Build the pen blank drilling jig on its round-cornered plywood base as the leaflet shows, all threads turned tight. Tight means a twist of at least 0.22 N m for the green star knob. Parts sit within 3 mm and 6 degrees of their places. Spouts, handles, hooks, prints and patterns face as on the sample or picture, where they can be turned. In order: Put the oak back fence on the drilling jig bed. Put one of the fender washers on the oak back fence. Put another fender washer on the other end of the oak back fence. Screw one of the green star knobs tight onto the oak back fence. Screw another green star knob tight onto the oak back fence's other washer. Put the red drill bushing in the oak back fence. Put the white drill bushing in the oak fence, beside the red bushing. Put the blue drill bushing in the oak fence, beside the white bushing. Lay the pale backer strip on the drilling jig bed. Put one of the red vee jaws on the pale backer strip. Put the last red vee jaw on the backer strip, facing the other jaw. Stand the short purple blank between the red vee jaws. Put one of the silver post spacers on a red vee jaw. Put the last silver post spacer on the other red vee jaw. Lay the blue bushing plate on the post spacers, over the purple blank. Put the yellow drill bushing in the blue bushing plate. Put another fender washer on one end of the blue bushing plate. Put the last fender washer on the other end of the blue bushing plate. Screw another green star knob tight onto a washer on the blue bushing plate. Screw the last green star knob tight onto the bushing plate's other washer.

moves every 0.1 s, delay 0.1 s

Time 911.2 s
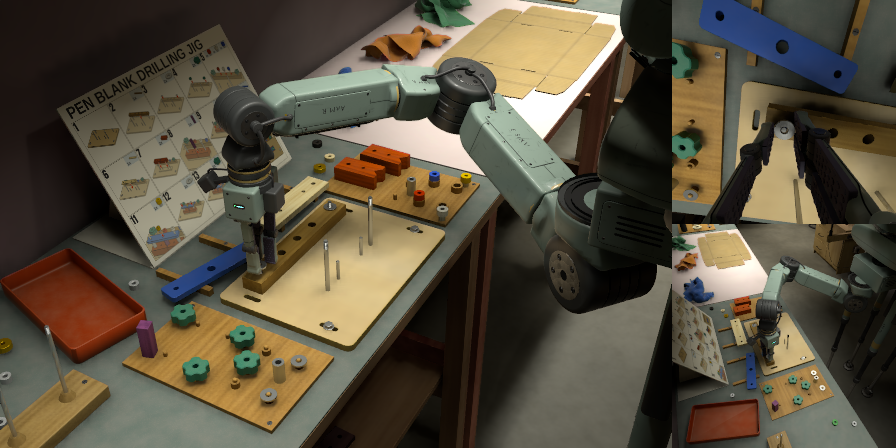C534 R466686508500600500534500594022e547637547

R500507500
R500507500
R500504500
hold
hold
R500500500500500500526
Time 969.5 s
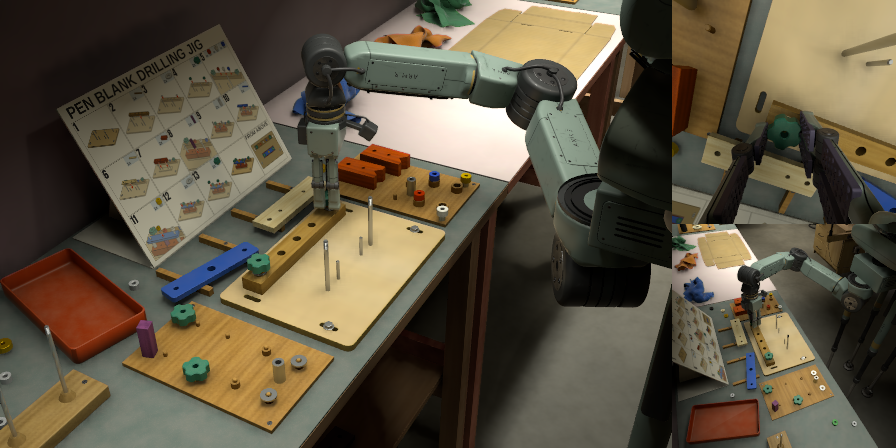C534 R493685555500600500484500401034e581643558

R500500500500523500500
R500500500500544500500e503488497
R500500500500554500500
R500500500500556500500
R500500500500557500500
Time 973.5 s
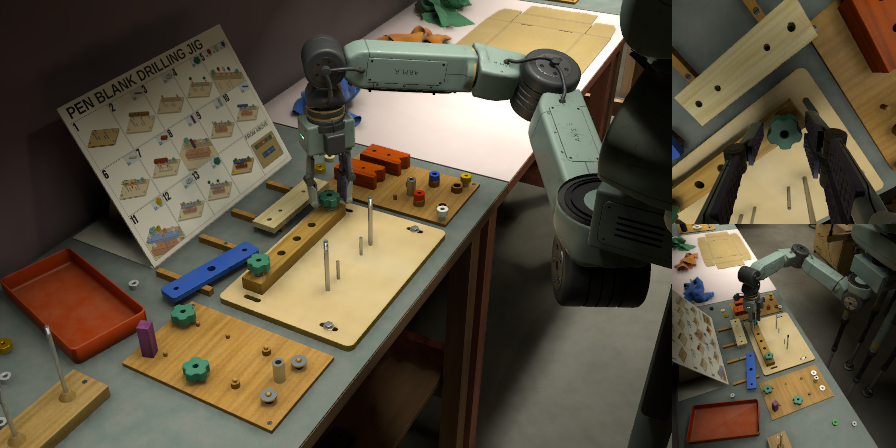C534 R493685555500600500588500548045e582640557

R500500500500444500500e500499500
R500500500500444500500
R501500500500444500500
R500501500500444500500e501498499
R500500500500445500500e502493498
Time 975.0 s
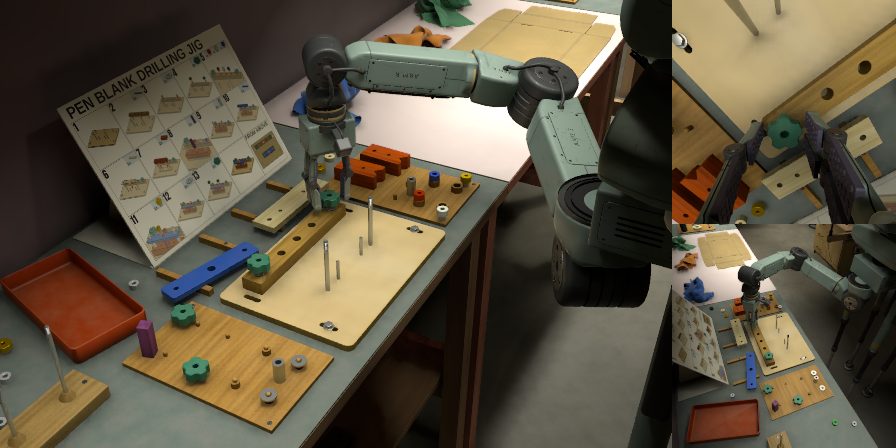C534 R493685555500600500412500452045e582643558

R500499500500444500500e499503501
R500500500500447500500
R500500500500467500500
R500501500500488500500
hold
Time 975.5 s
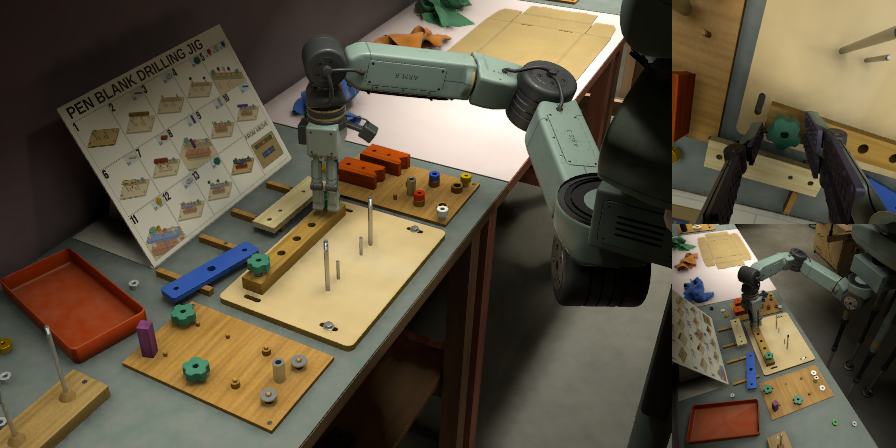C534 R493686555500600500482500402045e581644559

hold
R500499500500500500460
R500499500500500500460
R500500500500500500460
R500500500500500500461
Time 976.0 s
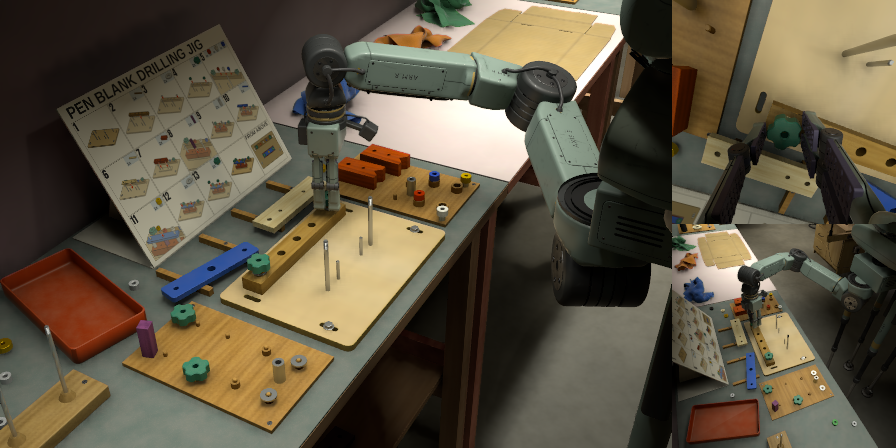C534 R493685555500600500484500401036e581644559

hold
hold
hold
hold
R500500500500504500500
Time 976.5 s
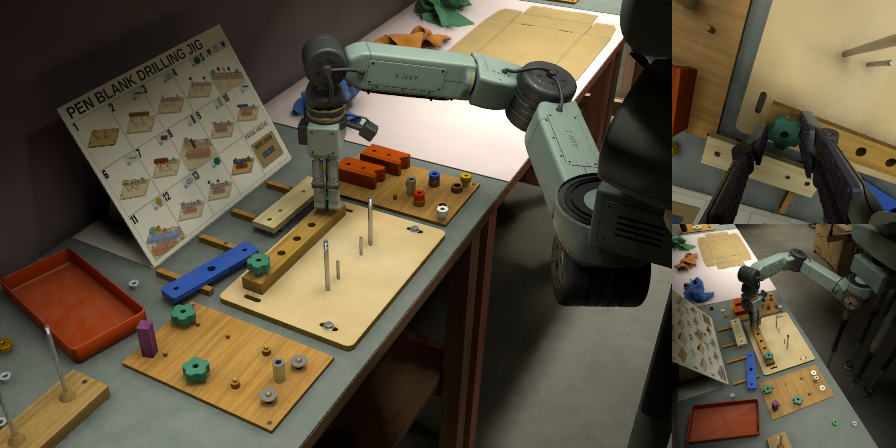C534 R493685555500600500484500401034e581644559

R500500500500524500500
R500500500500544500500
R500500500500554500500
R500500500500556500500
R500500500500556500500
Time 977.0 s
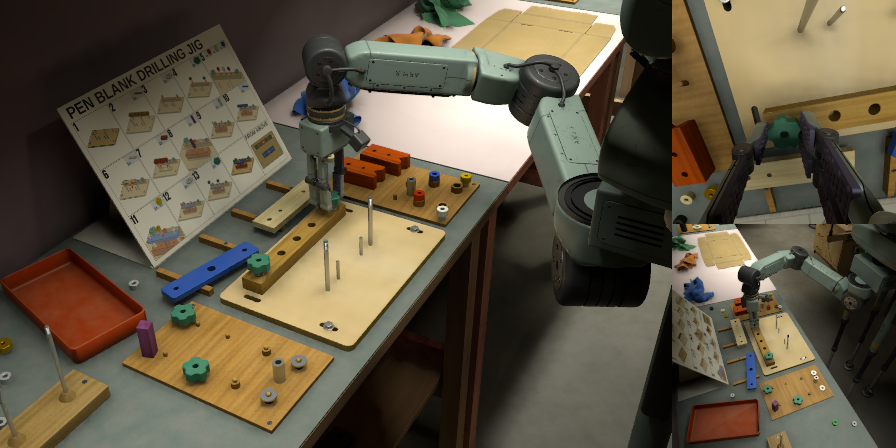C534 R493685555500600500428500431034e582641558

R500500500500556500500
R500500500500555499500e501483494
R500500500500556499500
R500500500500556500500
R500500500500556500500e500497499
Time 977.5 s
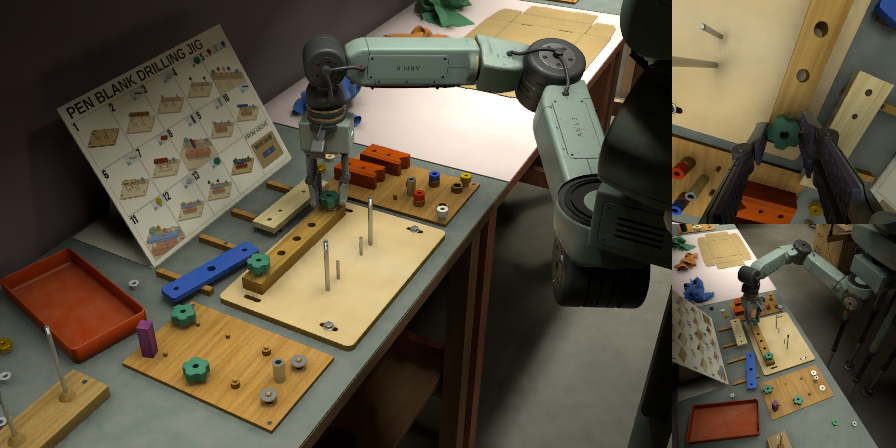C534 R493685555500600500404500528034e583633555

R500500500500556500500
R500500500500557500500e499502501
R500500500500556500500e499504502
R500500500500555500500
R500500500500557500500e499501500
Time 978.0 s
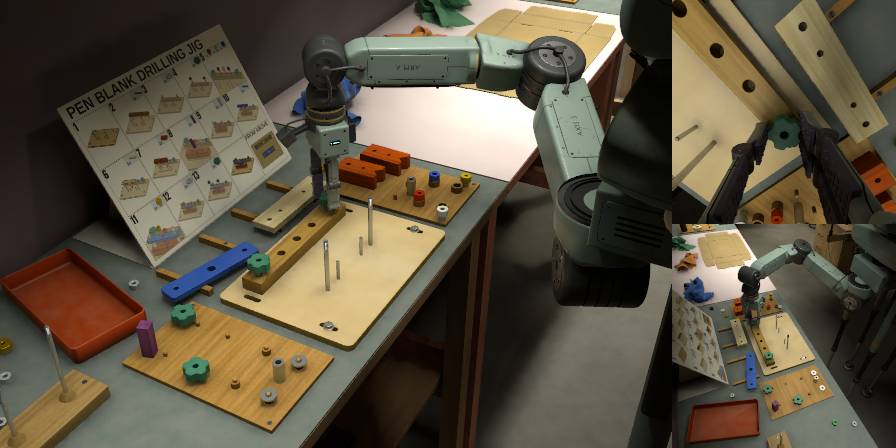C534 R493686555500600500476500597034e583632555

R500500500500556500500
R500500500500555500500e499502501
R500500500500556500500e499504502
R500500500500556500500
R500500500500556500500e500500500
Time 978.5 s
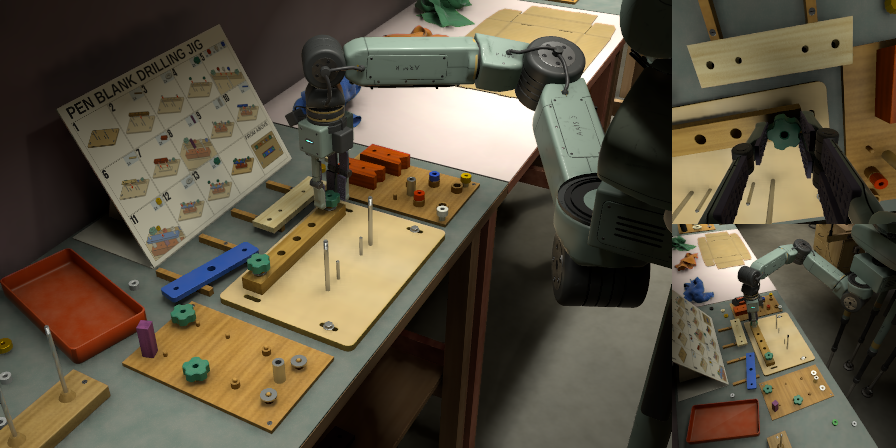C534 R493686555500600500572500569034e583632555

R500500500500556500500
R500500500500556500500e500503501
R500500500500556500500e500504501
R500500500500551500500
R500500500500533500500
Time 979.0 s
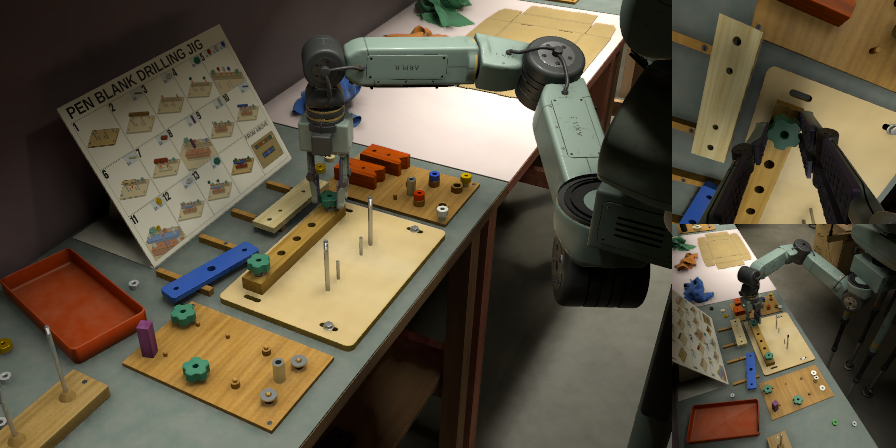C534 R493686555500600500596500473034e583632555

R500500500500513500500
hold
hold
R500500500500500500511
hold
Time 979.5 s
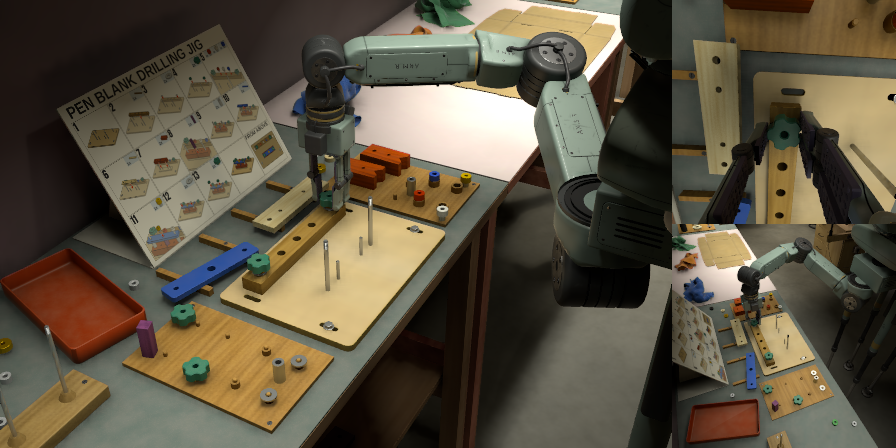C534 R493686555500600500589500454034e583630554

hold
hold
R500500500500496500500
R500500500500477500500
R500500500500456500500
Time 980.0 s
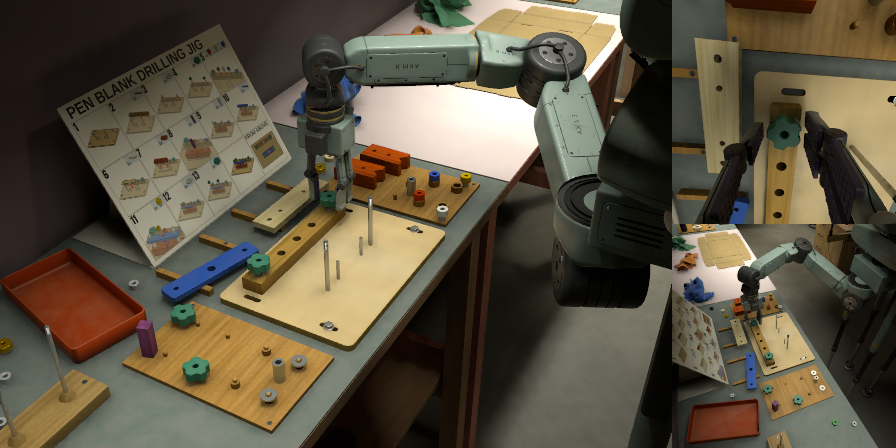C534 R493686555500600500592500460045e583630554

R500501499500445500500
R500500499500444500500
R500500499500444500500
R500500500500444500500
R500500500500443500500
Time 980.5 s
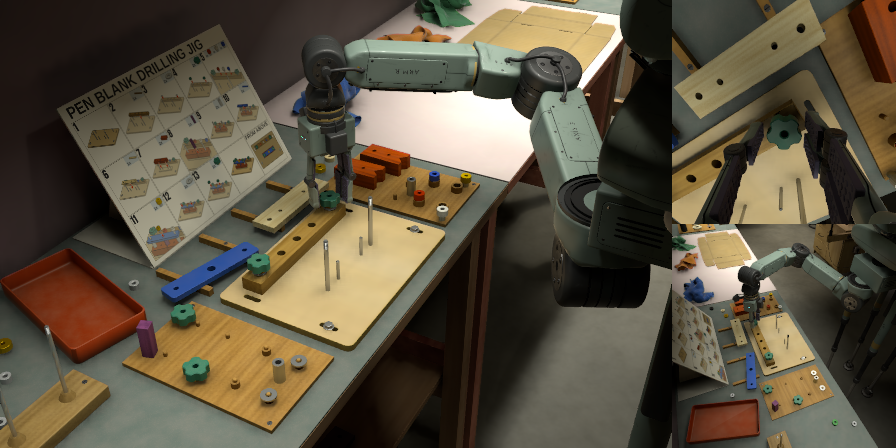C534 R493686555500600500583500556045e583637557

R500500500500444500500e497515504
R500500500500445500500e498506502
R500501500500444500500e500499500
R501500500500444500500
R501500500500447500500
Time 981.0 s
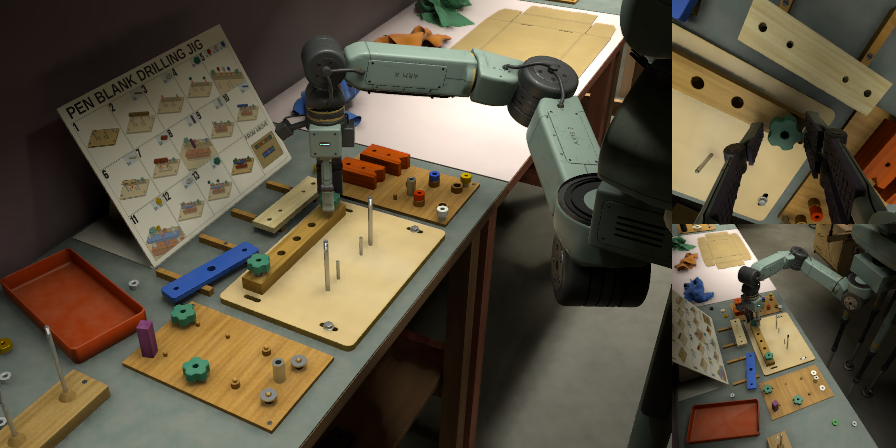C534 R493686555500600500492500600045e582642558

R500500500500468500500
R500500500500488500500
hold
hold
R500500500500500500460
R500500500500500500460
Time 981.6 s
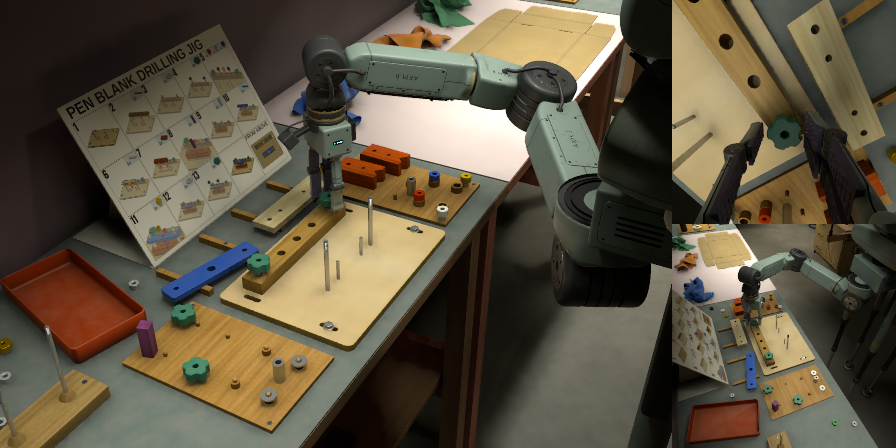C534 R493686555500600500455500589045e582644559

R500500500500500500460
R500500500500500500463
hold
hold
R500500500500504500500
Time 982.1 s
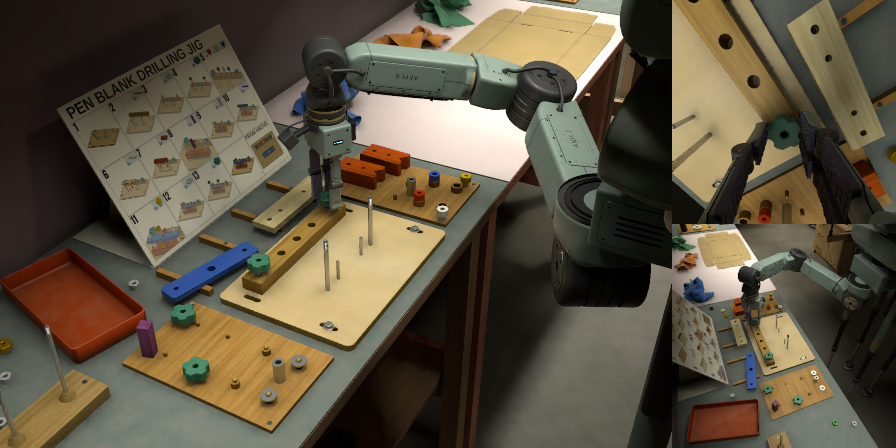C534 R493686555500600500455500589034e582644559

R500500500500522500500
R500500500500541500500
R500500500500551500500
R500500500500552500500
R499500500500553500500
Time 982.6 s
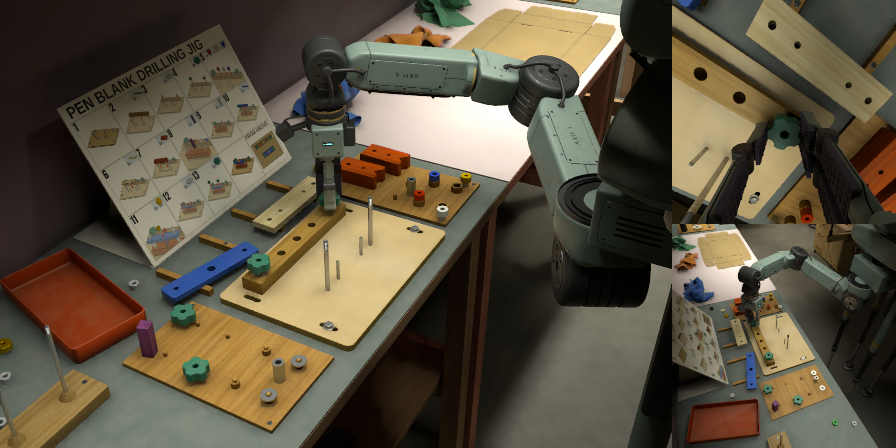C534 R493686555500600500504500600034e582641558

R499500500500553500500
R500500500500553500500
R500500500500553500500
R500500500500552500500
R500500500500553500500e500495498
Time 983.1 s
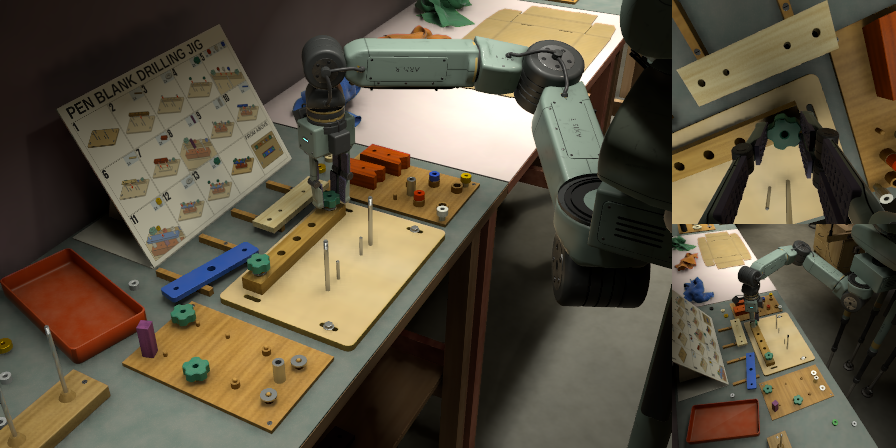C534 R493686555500600500586500552034e583633556

R500500500500553500500e500502501
R500500500500550500500
R500500500500531500500
hold
hold
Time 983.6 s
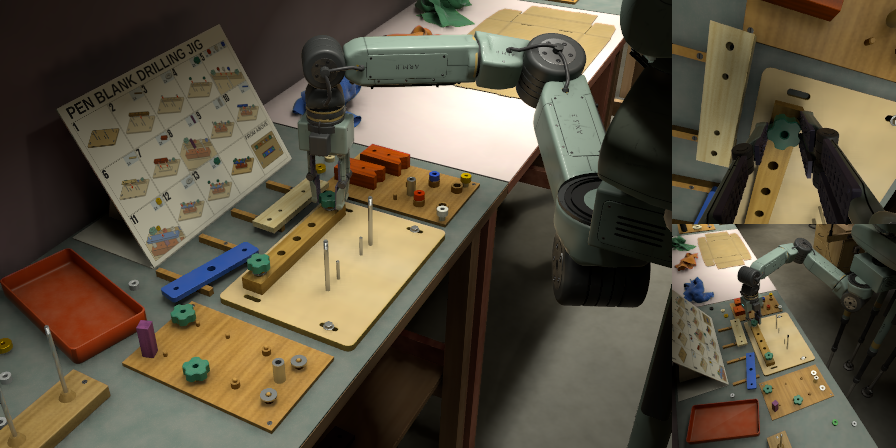C534 R493686555500600500596500471034e583631555

hold
R500500500500502500512
hold
hold
hold
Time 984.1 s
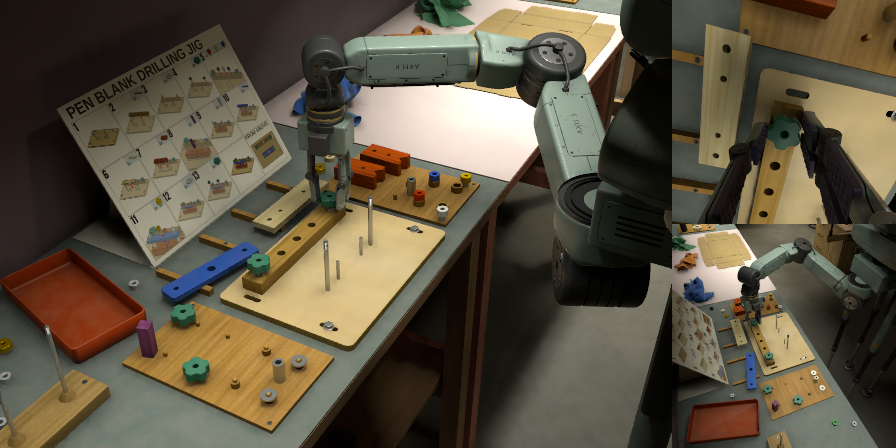C534 R493686555500600500595500469041e583631554

hold
hold
R501496500
R503487501
R512482504
R527482508
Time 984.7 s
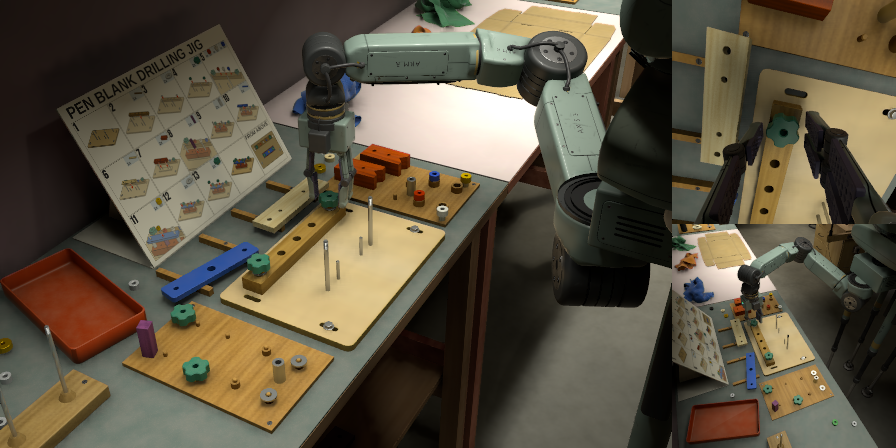C534 R494683555500600500595500469046e584629554

R539486511
R544491512499500500500
R544495512
R545497513
R546500513e540507492
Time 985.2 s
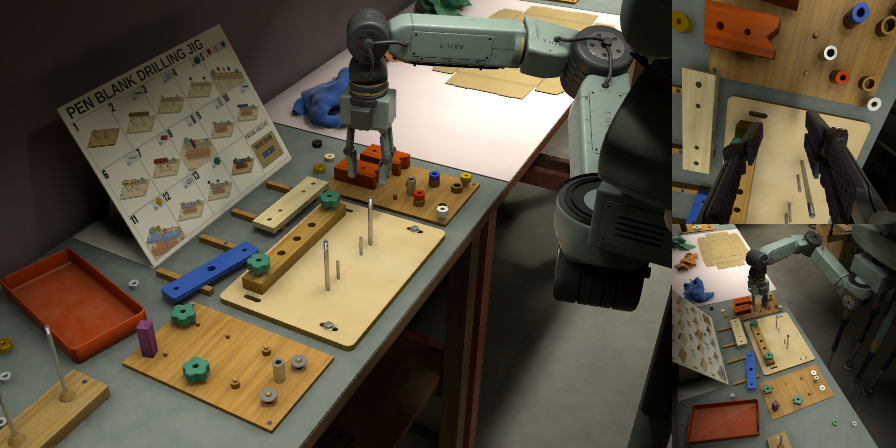C534 R513677561500600500595501468046e602627552

R543504511e536510492
R533508509
R521512506
R511511503
R504506501
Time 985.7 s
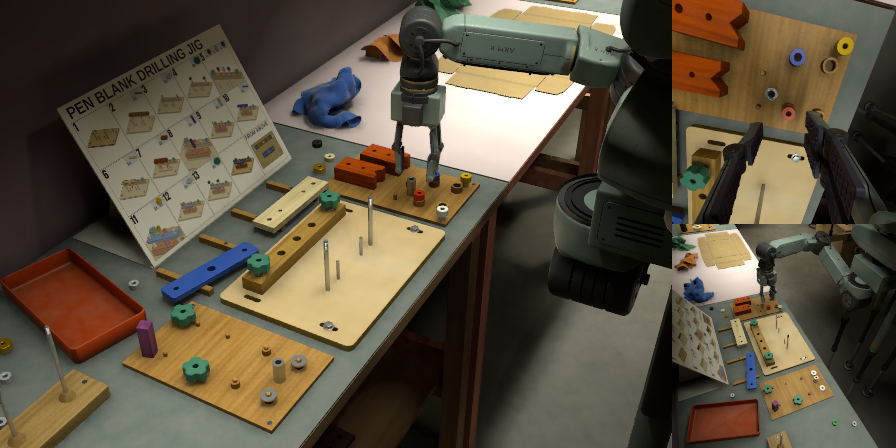C534 R533680566500600500595500468046e620632548

hold
R499500500
hold
hold
R500500500500500500487
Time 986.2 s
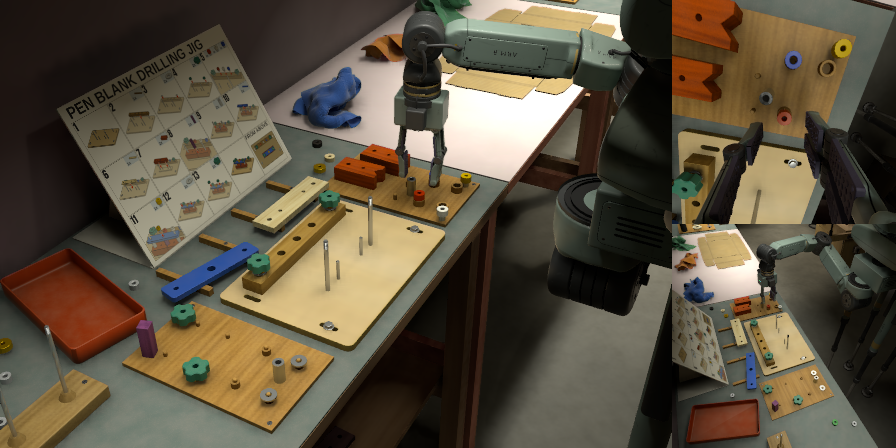C534 R533681567500600500595500468046e621632548

hold
hold
hold
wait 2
R500501500
R500508500
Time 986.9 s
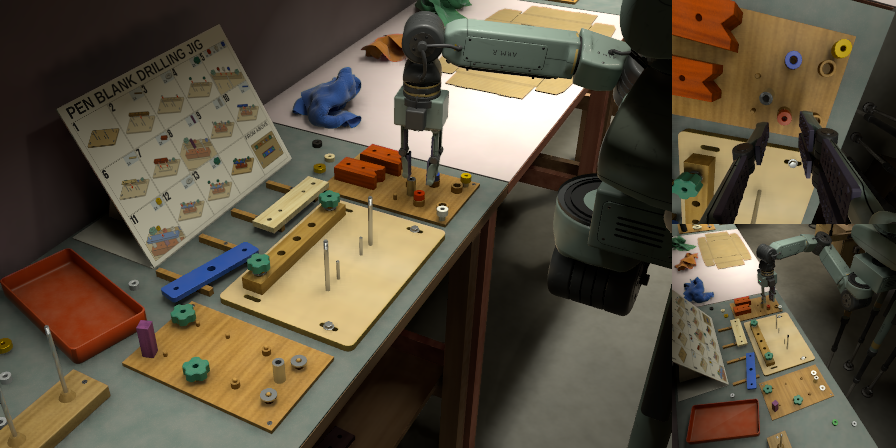C534 R533681567500600500595500468033e621632548

R500515501
R500519501
R500520500
R500516499
R500510500
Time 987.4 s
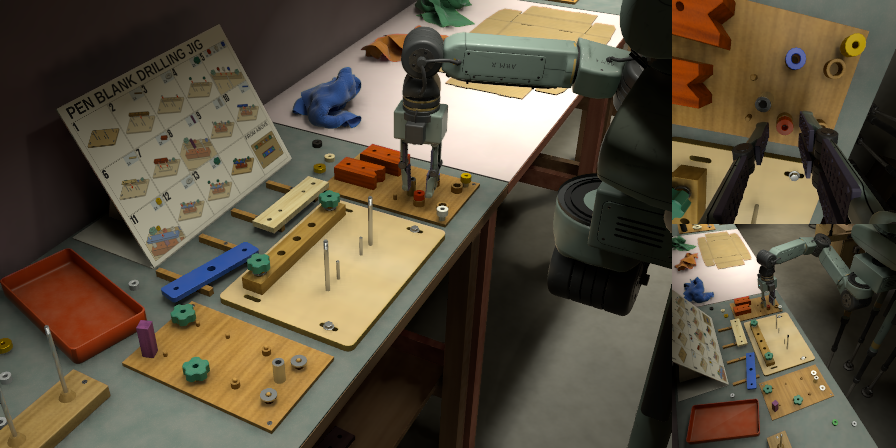C534 R533689567500600500595500469033e621636549

R500505500
hold
hold
hold
R500500500500500500467
hold
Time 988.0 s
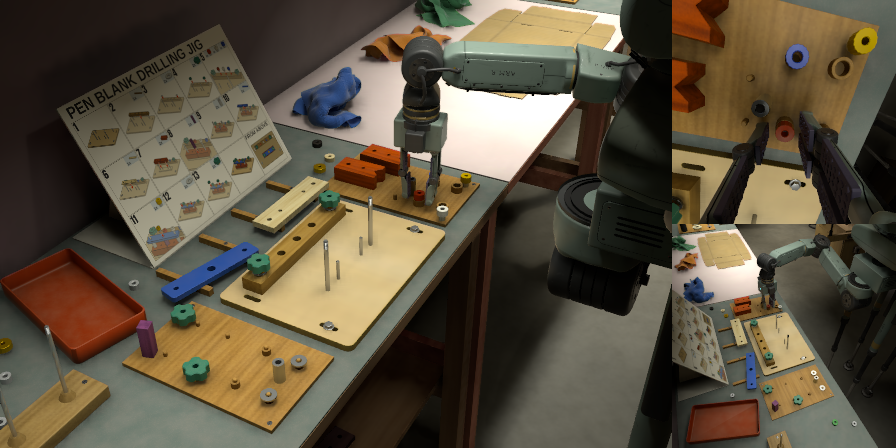C534 R533692567500600500595500468033e622637549

hold
hold
hold
hold
hold
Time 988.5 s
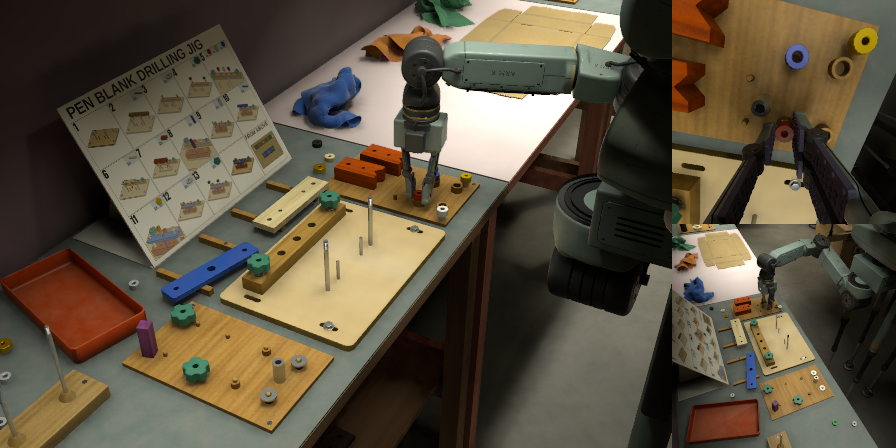C534 R533692567500600500595500468019e622637549

hold
R500494500
R500484500
R498472498
R494461495
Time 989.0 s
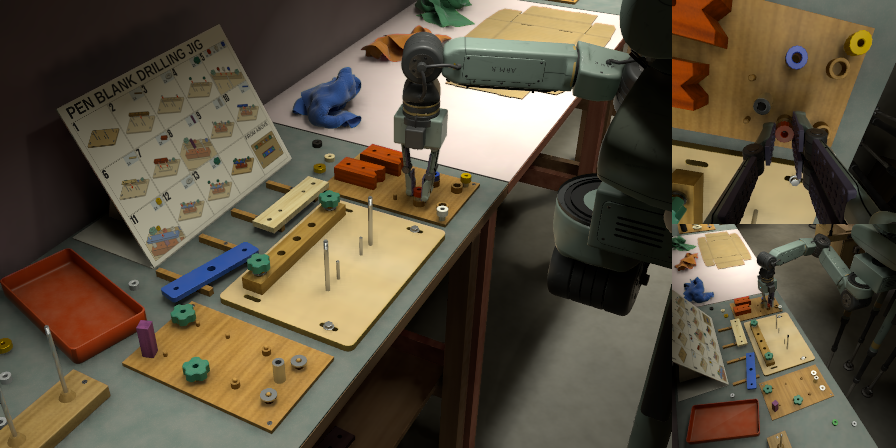C534 R533689567500600500595500468018e622635549

R485458489
R475463482e474489506
R466473475e466499512
R459485471e462496510
R457493468e460491506
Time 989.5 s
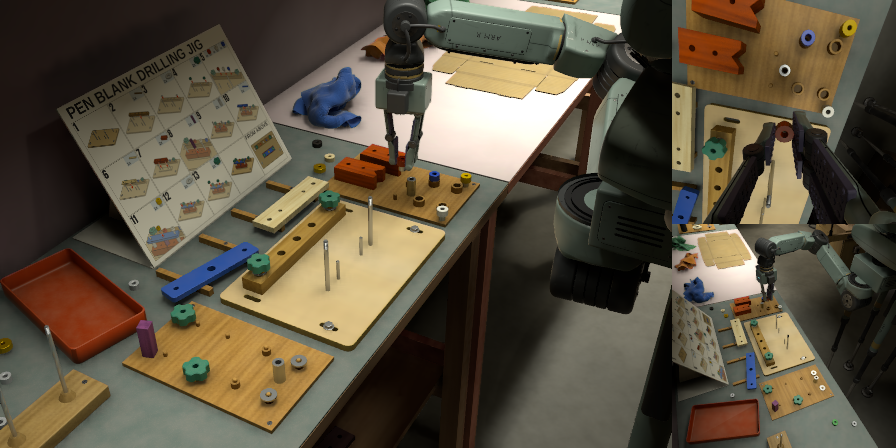C534 R523669559500600500595500468018e611628550

R457495468
R457496468
R457497468e457493500
R456497467e453505503
R457497468e452507501
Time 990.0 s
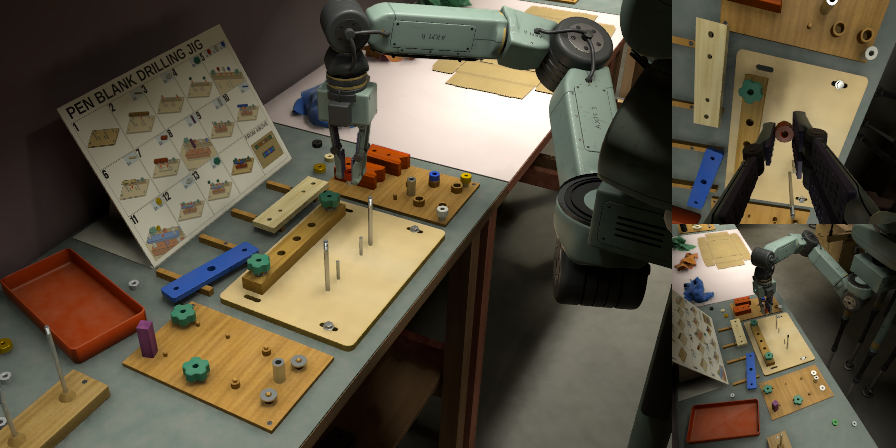C534 R500666542501600500595499468018e588623551

R457501468e453502496
R458508469e456499492
R464519473e464504494
R473533480e473512499
R484537489
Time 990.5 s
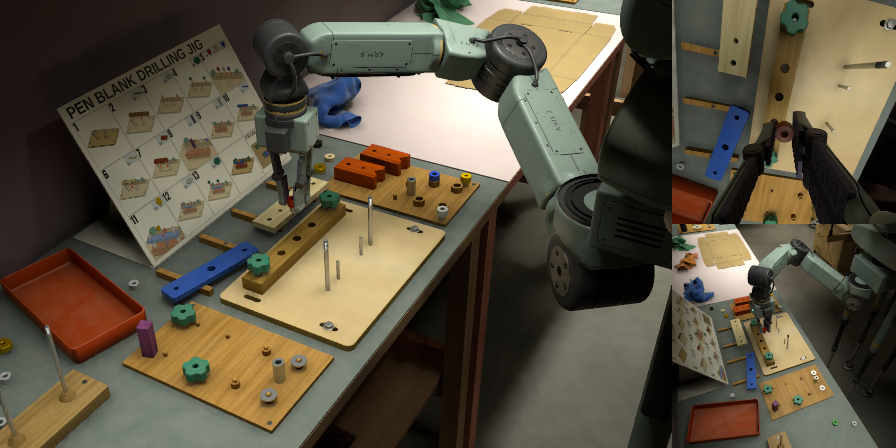C534 R478670525501600500595499468018e563625549

R493531495500500501500
R498520499
R500509500
hold
hold
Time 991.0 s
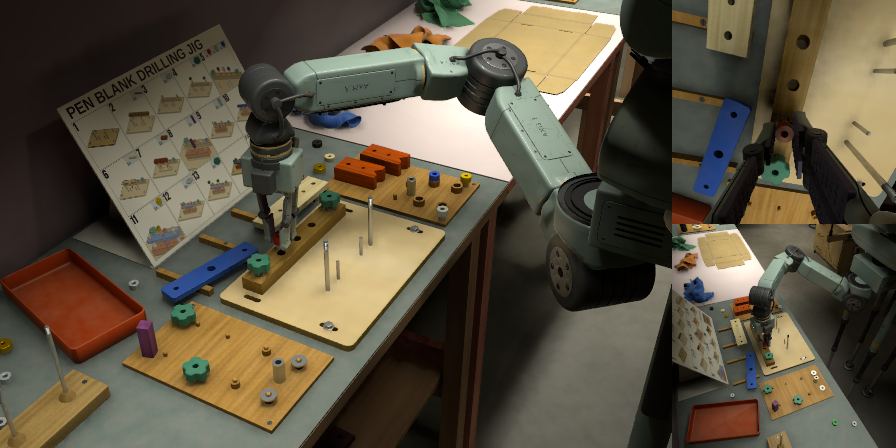C534 R473683521500600500595500468018e559630550

R501504500
R501509500
R501510501
R500508500
R500507500
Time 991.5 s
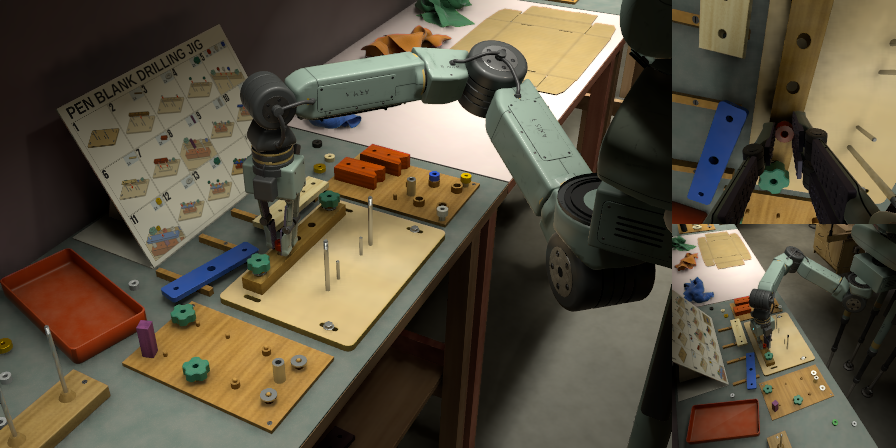C534 R474687521500600500595500468018e559632550

R500507500
hold
R500501500
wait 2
R500501500500500500514
hold
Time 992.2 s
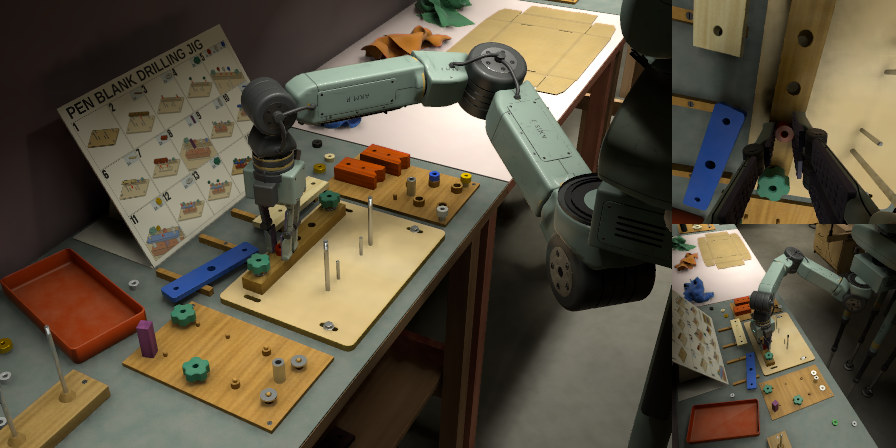C534 R474689521500600500595500468018e559633551

hold
hold
hold
hold
R500495500
R500484500
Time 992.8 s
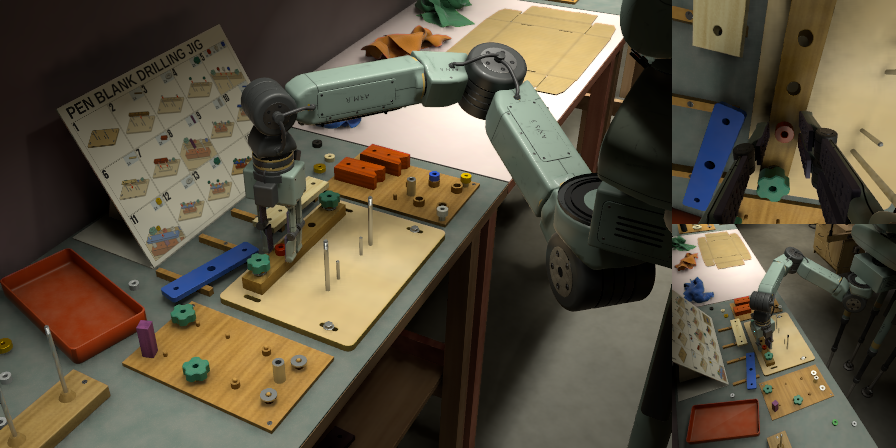C534 R474689521500600500595500468032e559633551

R503471502
R509460504
R520460509
R531467514e530489502
R539478518e538496506
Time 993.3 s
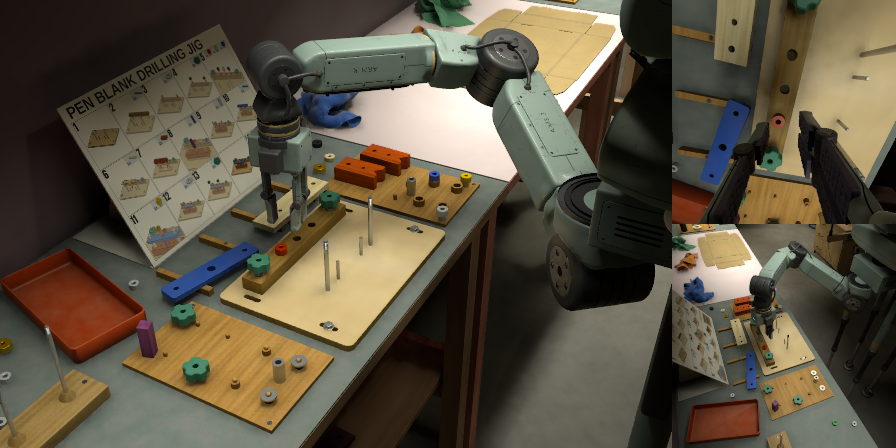C534 R478673523500600500595500468032e564626549

R545489521e544500507
R548496522e548504506
R548499522
R548499522
R548499522
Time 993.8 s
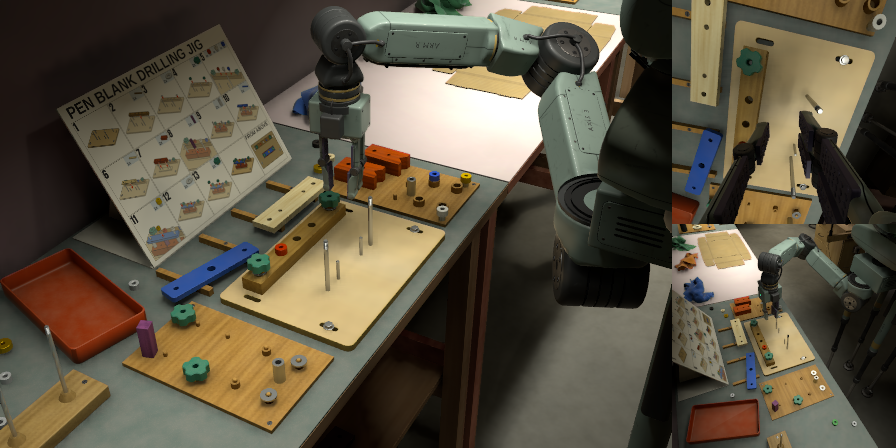C534 R502667535499600500595501468032e588626552

R549500522
R548500521
R548502522e543515493
R546506522e544509487
R541516519e542504483
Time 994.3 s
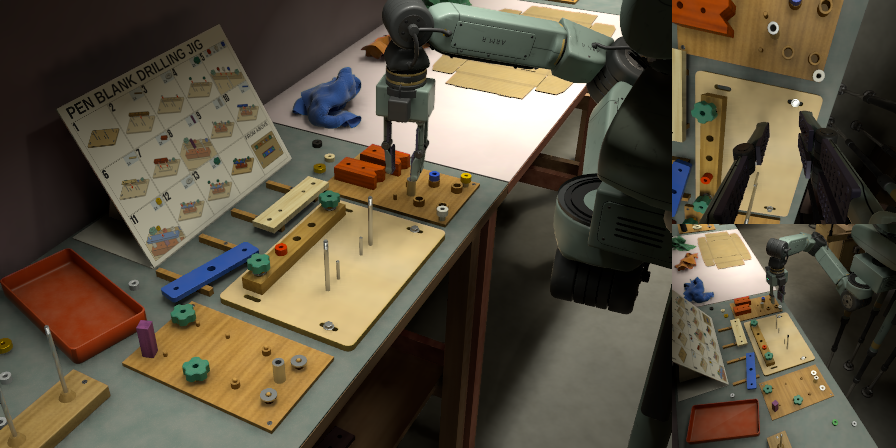C534 R528666547499600500595501468032e614632550

R533528514e534511487
R522533510
R511529505
R503519502
hold
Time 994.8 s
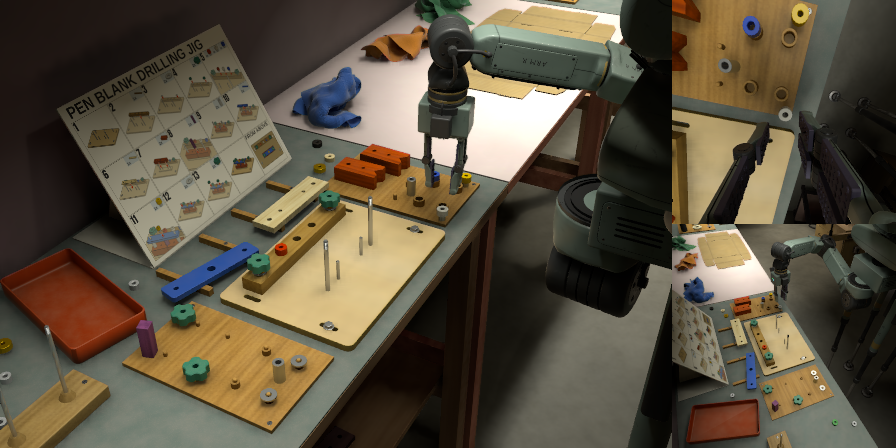C534 R543679554500600500595500468032e631639545

R500502500
hold
hold
R500507500
R500515500
R500520500
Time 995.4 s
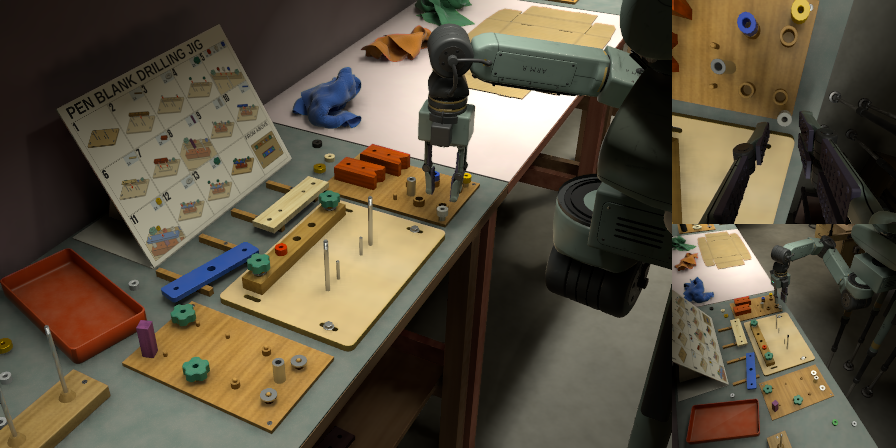C534 R543683554500600500595500468032e631640545

R500520500
R500516500
R500510500
R500505500
hold
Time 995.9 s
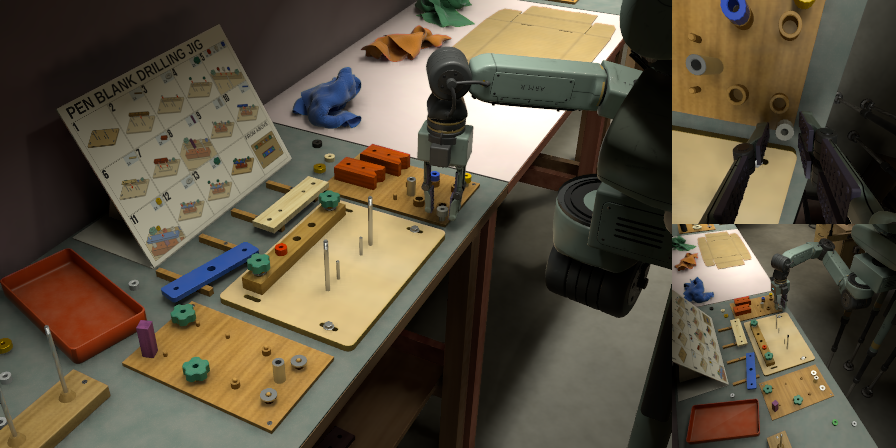C534 R543692554500600500595500468032e632644546

hold
hold
R501499500500500500468
hold
R500500500
hold
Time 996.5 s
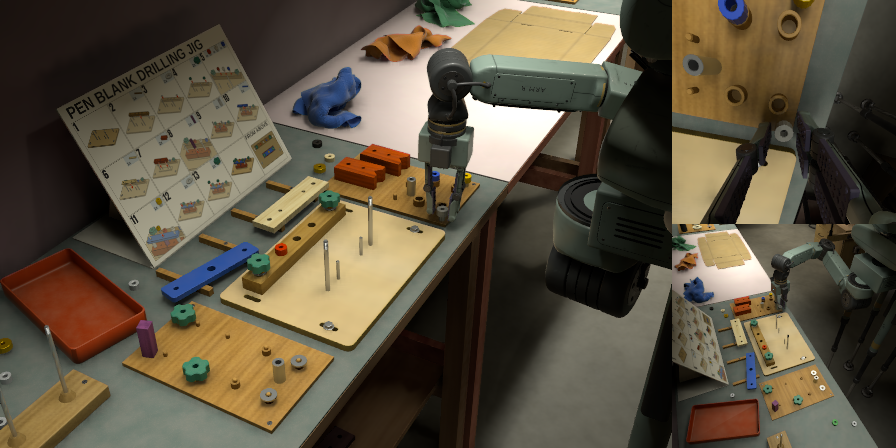C534 R543692554500600500595500468024e632644546

hold
hold
hold
hold
R500495500
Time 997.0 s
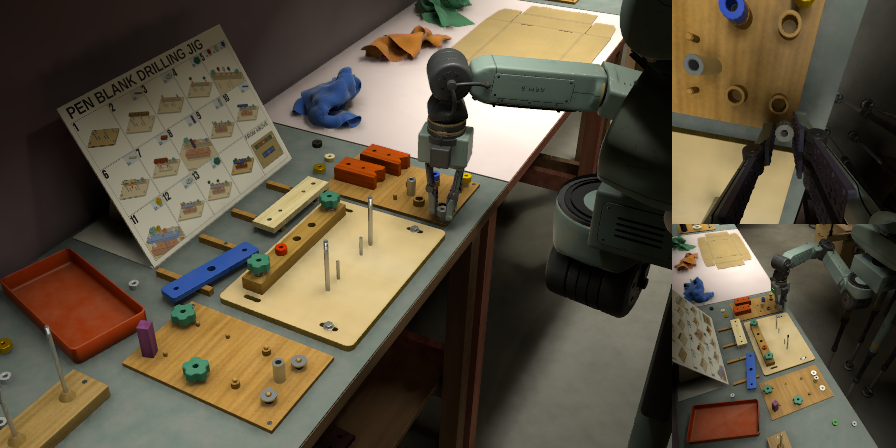C534 R543692554500600500595500468018e632644546

R500485500
R499472500
R497461499
R490456496e485478501
R480457493e476477505
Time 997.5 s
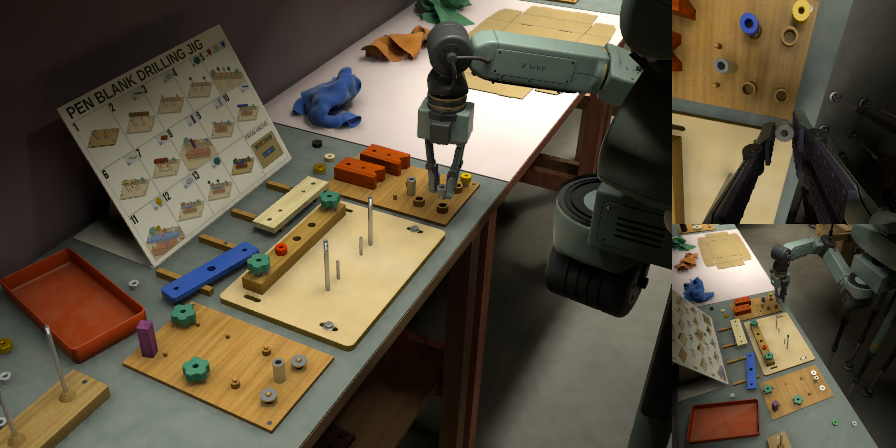C534 R542678554500600500595500468018e631638545

R468466490
R458476486
R453488484
R450494483
R451497483
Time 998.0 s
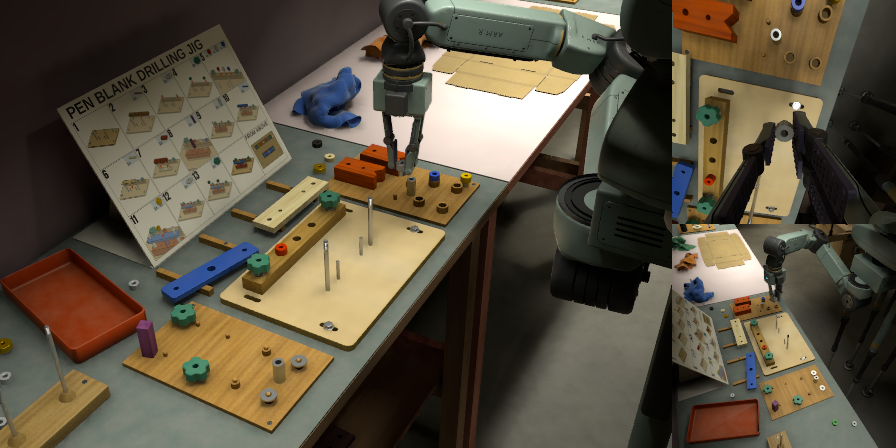C534 R522664546501600500595499469018e612626549

R449498482
R449498482e449495504
R450499483e447508507
R451505484e448512505
R453515485e453510500
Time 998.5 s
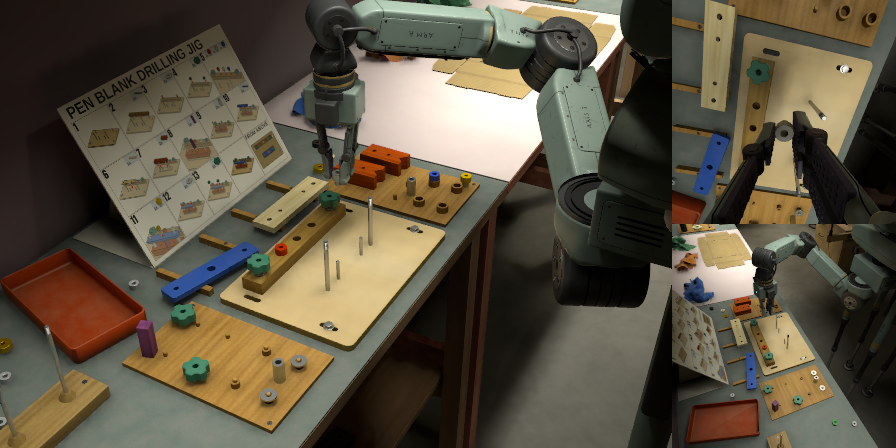C534 R495663537500600500595499468018e584623551

R461526487e463510499
R473537491e477515503
R485540495
R494534498
R499521500
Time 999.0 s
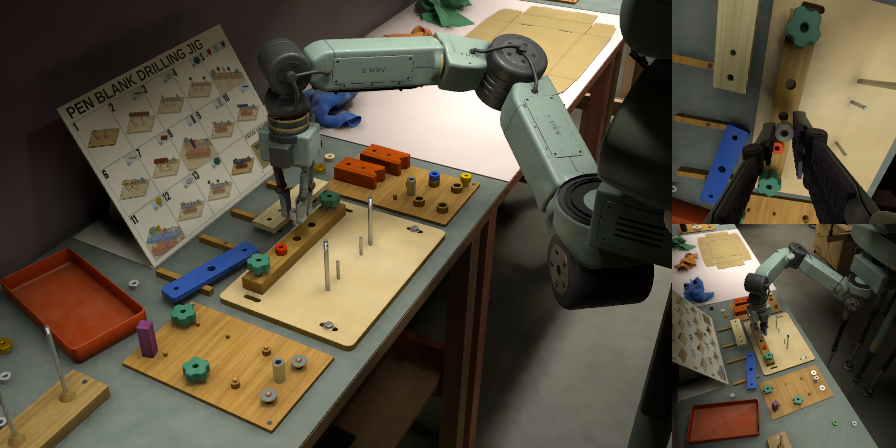C534 R480680531500600500595500468018e567630552

R501508501
hold
hold
hold
R500504500
R500508500
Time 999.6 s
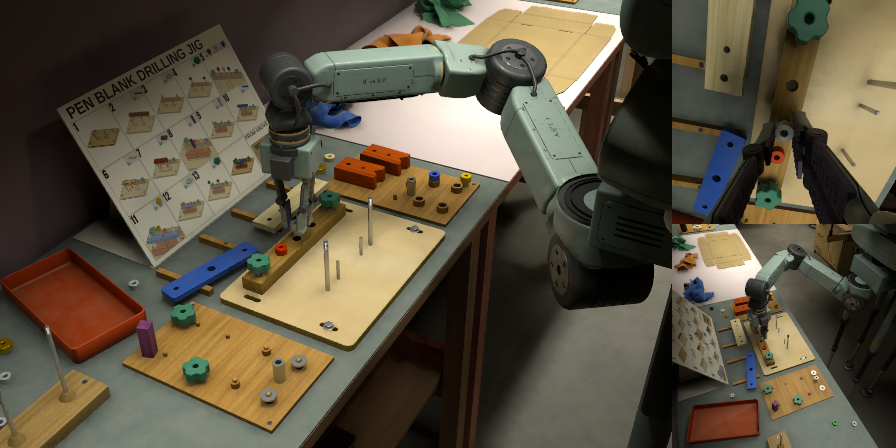C534 R480683531500600500595500468018e567632553

R500509500
R500508500
R500507500
R500507500
hold
